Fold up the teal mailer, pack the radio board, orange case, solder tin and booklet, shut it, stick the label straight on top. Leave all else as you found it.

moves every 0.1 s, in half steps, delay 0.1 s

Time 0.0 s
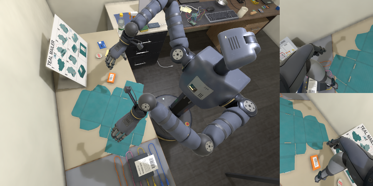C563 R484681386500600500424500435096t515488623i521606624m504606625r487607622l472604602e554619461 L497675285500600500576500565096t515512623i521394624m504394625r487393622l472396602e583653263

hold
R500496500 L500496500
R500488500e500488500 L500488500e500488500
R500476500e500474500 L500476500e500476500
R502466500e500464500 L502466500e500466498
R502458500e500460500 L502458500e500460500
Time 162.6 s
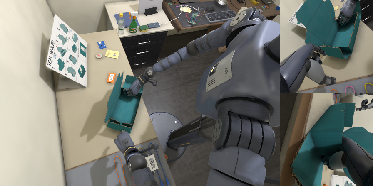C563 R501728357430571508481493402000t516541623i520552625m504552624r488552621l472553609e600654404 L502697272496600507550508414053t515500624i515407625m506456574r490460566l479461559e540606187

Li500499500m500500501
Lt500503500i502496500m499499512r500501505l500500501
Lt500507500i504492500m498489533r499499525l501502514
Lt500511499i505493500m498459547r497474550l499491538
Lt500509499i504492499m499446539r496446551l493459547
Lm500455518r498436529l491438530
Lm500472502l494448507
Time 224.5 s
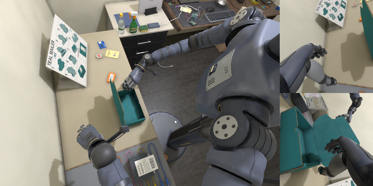C563 R501702356438572469485451414057t515511624i521583625m504583625r488584621l473586609e603649411 L469664270500600498572499431083t515502625i521404625m504404625r488403622l473403606e529596190

R515482506472540498500t500498500i500502500m500502500r500502500l500502500e566520466
R515480506470540495500i500502500e565520458 L502500500
R515478508470540495500t500498500i500502500m500502500r500502500l500502500
R515474510473540494500i500502500m500502500
R516472515473540492500t500497500i500503500m500503500r500503500l500502499
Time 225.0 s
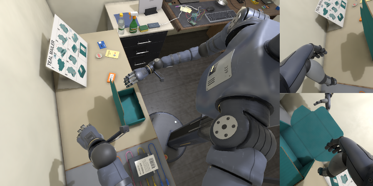C563 R505696358430567475454431443062t515508624i521586625m504585625r488586621l472589609e621655402 L469663270500600498572499431083t515502625i521404625m504404625r488403622l473403606e529596190

R515468523475540492500i500502500
R513460530478540488500t500497500i500503500m500503500r500503500l500503499
R509446546481538481500
R506436562486532475500t500497500i500503500m500503500r500503500l499505498
R500430575494522473500
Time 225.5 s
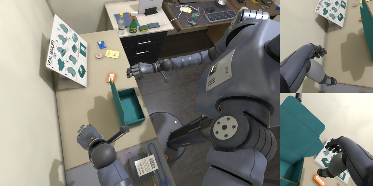C563 R509683368433573488429432485070t515504624i521590625m504590625r487590621l473591609e634650405 L469664270500600498572499431083t515502625i521404625m504404625r488403622l473403606e529596190

R497428583501516468500t501496500i500503500m500503500r500503500l499504499
R496428587504514464500
R498428587504512464500t500497500i500503500m500503500r500503500l499505498
R499428585504512464500t500498500
R499428581503512466500t500497500i500503500m500503500r500503500l500502499
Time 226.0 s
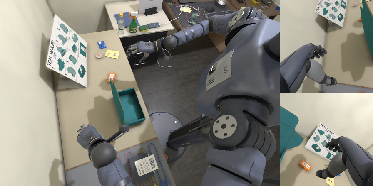C563 R510664392457590497410457496079t515500624i521594625m504593625r487594621l472595607e620620437 L468664270500600498572498431083t515502625i521404625m504404625r488403622l473403606e529596190

R498432577501512468500t500498500
R498442566500510474500
R498466538501504484500
R498488512
R500498498
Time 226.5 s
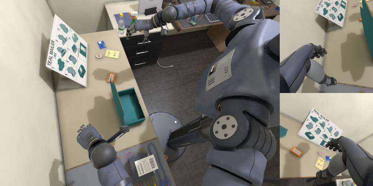C563 R510650408479598501402479503083t515498624i521596625m504596625r487596621l472597606e617608443 L469664270500600498572499431083t515502625i521404625m504404625r488403622l473403606e529596190

hold
hold
hold
R502500500
hold
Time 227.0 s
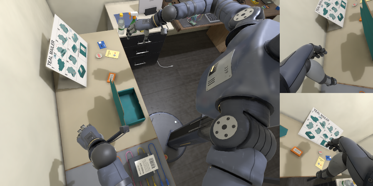C563 R510650408479598501402479503083t515498624i521596625m504596625r487596621l472597606e616608443 L469664270500600498572499431083t515502625i521404625m504404625r488403622l473403606e529596190

hold
hold
B500500501
B500500505
B500500512
B500500519
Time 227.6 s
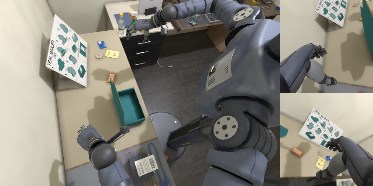C563 R510650407479598501402479502083t515498624i521596625m504596625r487596621l472597606e616608443 L469664269500600498573499432083t515502625i521404625m504404625r488403622l473403606e530596189

B500500525
L501500496 B500500530
B500500535
B500500541
B500500546
